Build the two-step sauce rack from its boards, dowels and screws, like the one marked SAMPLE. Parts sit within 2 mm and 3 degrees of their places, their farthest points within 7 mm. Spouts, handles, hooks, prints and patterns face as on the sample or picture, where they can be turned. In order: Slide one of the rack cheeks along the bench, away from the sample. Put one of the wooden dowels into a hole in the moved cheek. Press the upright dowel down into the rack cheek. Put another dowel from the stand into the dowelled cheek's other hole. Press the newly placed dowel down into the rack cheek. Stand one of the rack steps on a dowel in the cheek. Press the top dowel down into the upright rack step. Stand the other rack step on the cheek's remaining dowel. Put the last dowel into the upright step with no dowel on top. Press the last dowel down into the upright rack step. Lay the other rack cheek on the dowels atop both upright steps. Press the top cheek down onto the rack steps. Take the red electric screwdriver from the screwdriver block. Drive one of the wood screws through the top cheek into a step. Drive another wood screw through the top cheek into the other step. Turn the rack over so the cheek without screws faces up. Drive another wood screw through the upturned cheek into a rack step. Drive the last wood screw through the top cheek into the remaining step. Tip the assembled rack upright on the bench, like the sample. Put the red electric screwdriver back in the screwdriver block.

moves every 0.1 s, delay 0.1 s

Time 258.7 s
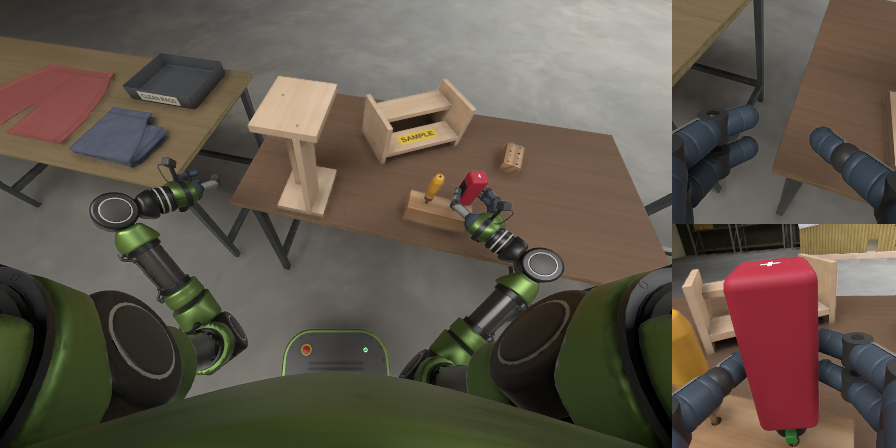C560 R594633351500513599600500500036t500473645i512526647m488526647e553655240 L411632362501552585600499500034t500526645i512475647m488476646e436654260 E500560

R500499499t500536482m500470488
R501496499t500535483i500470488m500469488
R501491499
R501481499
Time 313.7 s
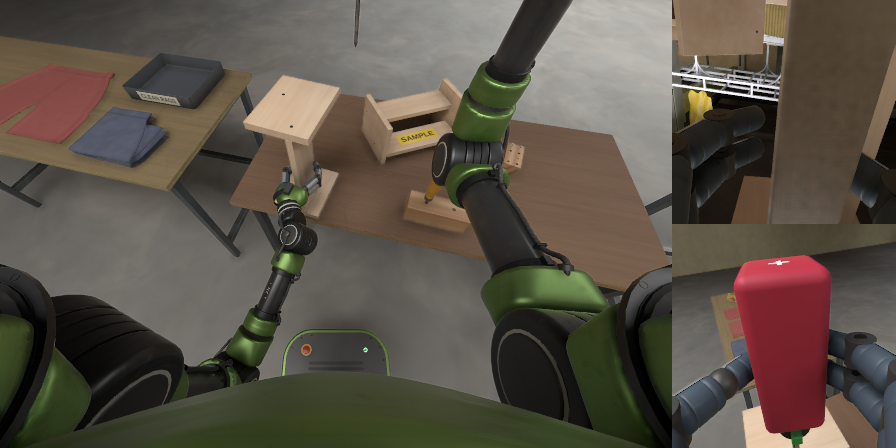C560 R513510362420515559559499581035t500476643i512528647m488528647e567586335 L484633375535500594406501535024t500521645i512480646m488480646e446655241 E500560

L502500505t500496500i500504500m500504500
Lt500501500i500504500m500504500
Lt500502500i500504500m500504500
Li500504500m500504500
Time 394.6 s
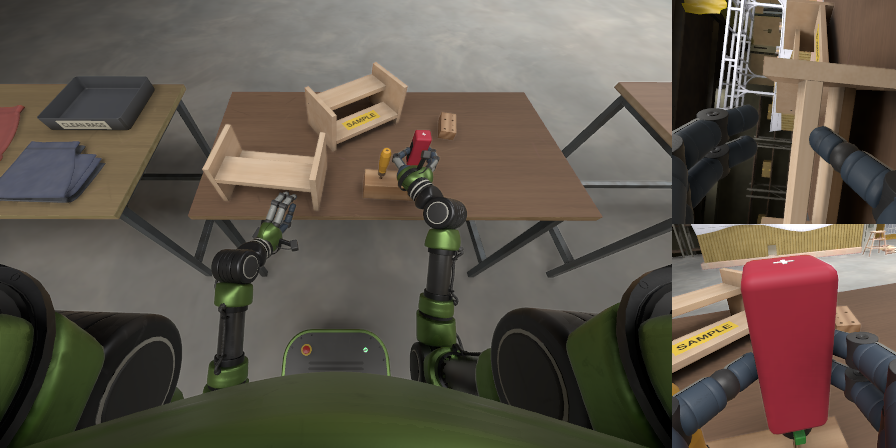C560 R561630382522515596598498478034t500478642i512530648m488530648e558655245 L471641347538497592501600503034t500526646i512475647m488475647e447650213 E500560

R500513499
R500508499t500526488i500475493m500475493
Rt500509497i500491499m500491499
Rt500499500i500501500m500501500
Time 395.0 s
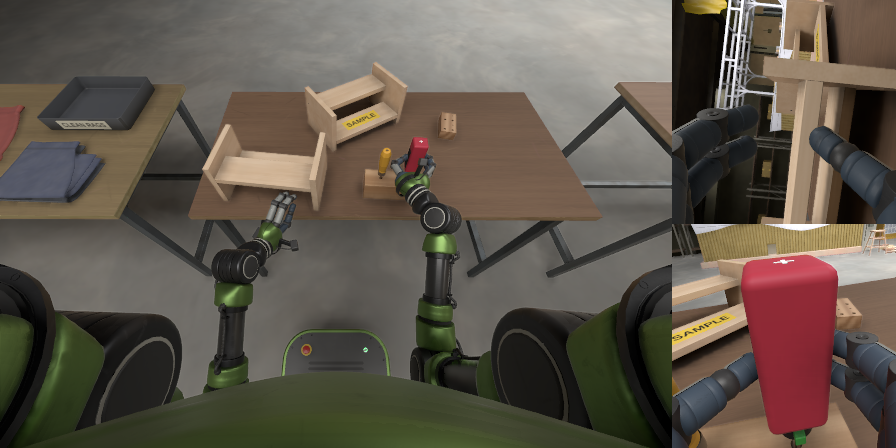C560 R561633382522515596598499478035t500478642i512531648m488531648e558655244 L471641347538497592501600503034t500526646i512475647m488475647e447650213 E500560

Rt500498500i500502499m500502499
Rt500497500i500503499m500503499
Rt500497500i500503499m500503499
Rt500489502i500506499m500506499
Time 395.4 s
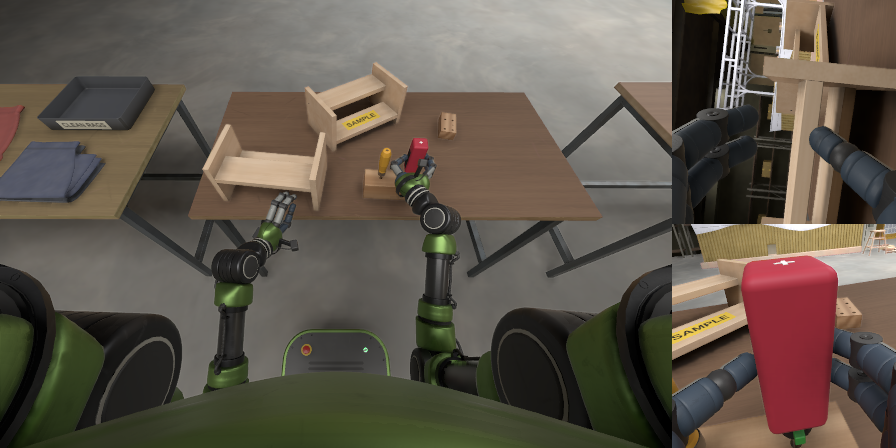C560 R561633382522515596597499478042t500474642i512534647m488534648e558655244 L471641347538497592501600503034t500526646i512475647m488475647e447650213 E500560

Rt500490503i500504500m500504500
Rt500491503i500502500m500502500
hold
hold
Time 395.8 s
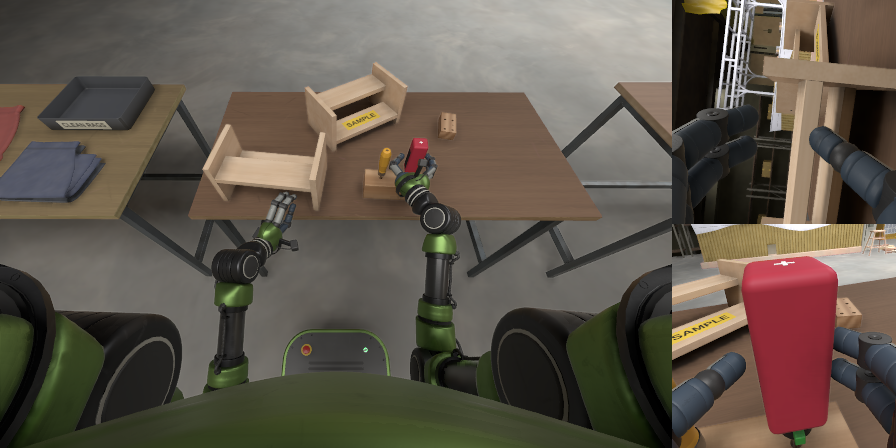C560 R561633382522515596597498478057t500463645i512538647m488537647e558655244 L471641347538497592501600503034t500526646i512475647m488475647e447650213 E500560

Rt500499500m500499499
Rt500499500
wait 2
R499499496
R498498492
R496497484
R495495477
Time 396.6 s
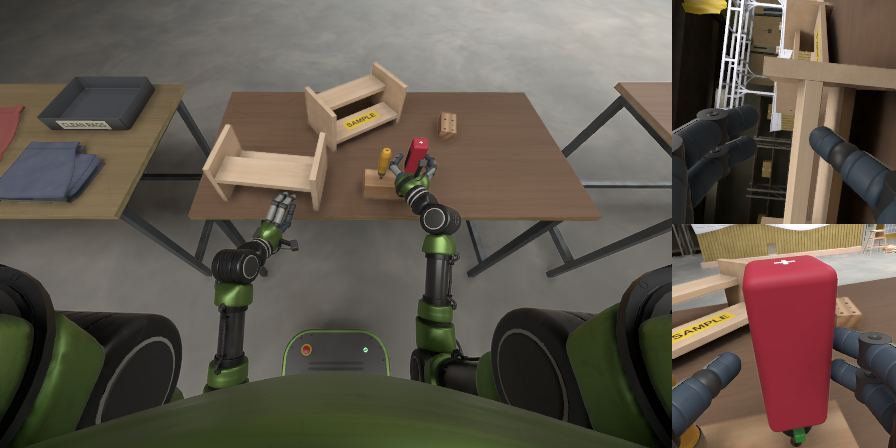C560 R560633381522515596597498478057t500462645i512538647m488536646e558655242 L471641347538497592501600503034t500526646i512475647m488475647e447650213 E500560

R494492472
R494485470
R494474472
R494465475
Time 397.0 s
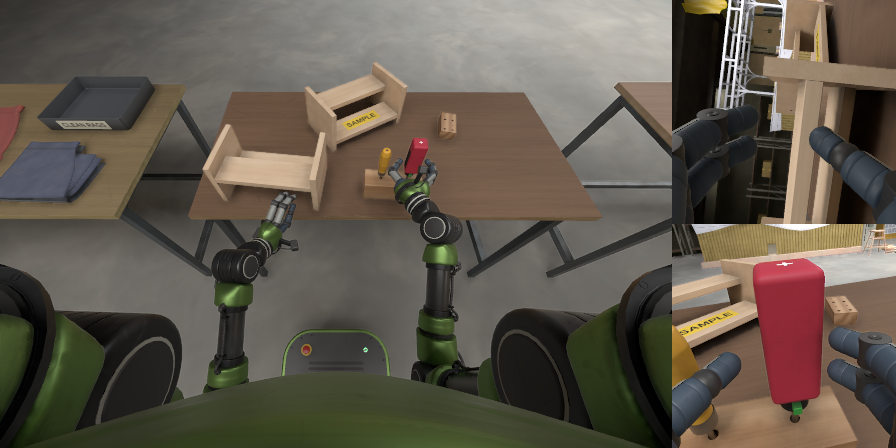C560 R558629372522515596597498478057t500462645i512538647m488536646e558655235 L471641347538497592501600503034t500526646i512475647m488475647e447650213 E500560

R496464482
R497470487
R499480493
hold
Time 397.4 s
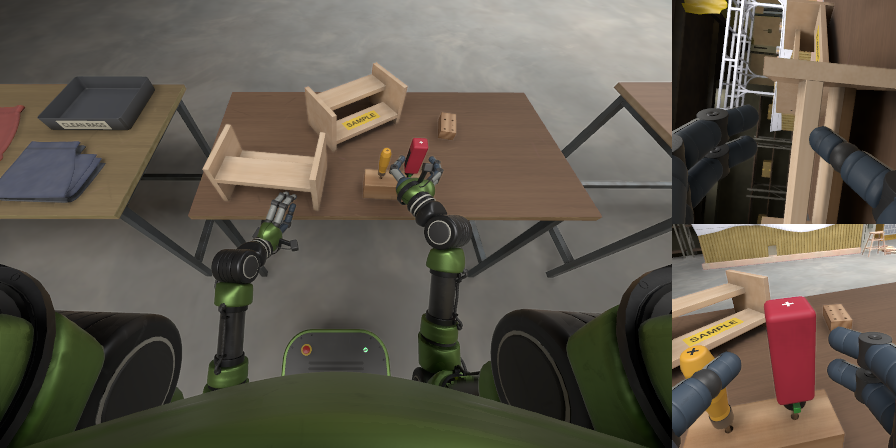C560 R557620367522515596598498478057t500462645i512538647m488536646e558655235 L471641347538497592501600503034t500526646i512475647m488475647e447650213 E500560

R500495498
hold
hold
hold
